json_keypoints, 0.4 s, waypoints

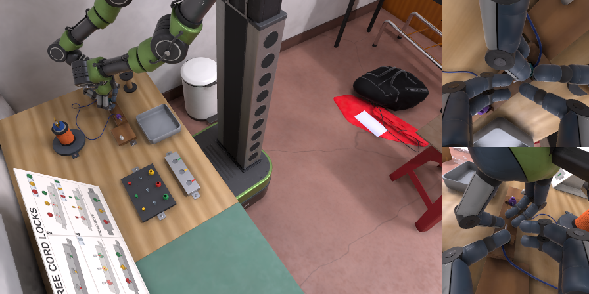R 416 -194 61, 6 90 -42, 94 8 32, 12, tips 0 -15 129, 12 14 131, -12 14 131. L 403 -165 37, 1 -1 -100, -79 -61 0, 9, tips 0 14 130, 12 -13 130, -12 -13 131. Base. Camera 567 781 1018, -33 -45 -83, -81 58 0
{"right": {"points": [408.6, -302.3, 111.1, 401.1, -195.0, 55.4, 431.3, -192.4, 65.7], "thumb": [0.0, -15.1, 129.4], "index": [11.5, 14.3, 130.8], "middle": [-11.5, 13.9, 130.8]}, "left": {"points": [401.9, -163.7, 157.0, 391.2, -173.5, 37.0, 414.2, -155.9, 37.0], "thumb": [0.0, 13.5, 129.6], "index": [11.5, -12.5, 130.5], "middle": [-11.5, -12.6, 130.6]}, "base": [0.0, 0.0, 0.000]}

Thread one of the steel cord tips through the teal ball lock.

{"right": {"points": [408.7, -298.7, 109.6, 400.6, -191.5, 53.7, 431.1, -188.8, 63.8], "thumb": [0.0, -15.0, 129.6], "index": [11.5, 14.4, 130.7], "middle": [-11.5, 13.3, 130.4]}, "left": {"points": [401.4, -165.5, 149.0, 390.0, -174.7, 29.0, 413.0, -156.9, 29.0], "thumb": [0.0, 13.6, 129.0], "index": [11.5, -12.6, 130.4], "middle": [-11.5, -12.7, 130.5]}, "base": [0.1, 0.1, 0.000]}
